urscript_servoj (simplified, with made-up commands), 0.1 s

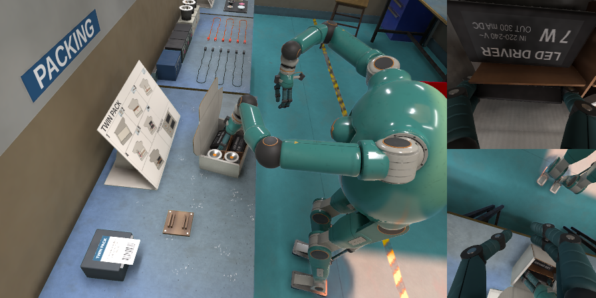R joints 90 73 -61 123 97 -92 -53, 402 -199 154, -1 1 -100, -57 82 1, 30, tips 0 -24 146, 12 23 147, -12 23 146. L joints 93 27 -76 77 -121 76 164, 596 -7 27, 37 1 -93, -3 100 0, 117, tips 0 68 145, 12 -65 147, -12 -67 146. Torso joints 444. Base. Camera 355 892 901, 18 -69 -70, -95 -30 5
right: servoj([1.5754, 1.2693, -1.0631, 2.1444, 1.6892, -1.6081, -0.9331])
right: rq_move(194)
right: set_thumb([0.000, -0.024, 0.146])
right: set_index([0.012, 0.023, 0.147])
right: set_middle([-0.012, 0.023, 0.146])
left: servoj([1.6303, 0.4772, -1.3202, 1.3385, -2.1053, 1.3303, 2.8686])
left: rq_move(18)
left: set_thumb([0.000, 0.068, 0.145])
left: set_index([0.012, -0.065, 0.147])
left: set_middle([-0.012, -0.067, 0.146])
set_torso([0.444])
set_base([0.000, 0.000, 0.0000])

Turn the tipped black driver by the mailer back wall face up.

right: rq_move(195)
left: servoj([1.6296, 0.4778, -1.3200, 1.3388, -2.1053, 1.3292, 2.8680])
left: rq_move(14)
left: set_thumb([0.000, 0.069, 0.145])
left: set_index([0.012, -0.066, 0.147])
